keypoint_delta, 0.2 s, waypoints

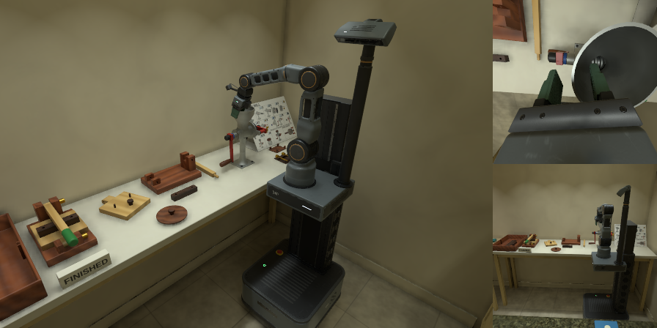R -40 430 1459, -29 92 26, 48 -9 87, 48. Base. Camera 745, 1 44 90, 100 -2 0

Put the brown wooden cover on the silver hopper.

R500498500 B500500500
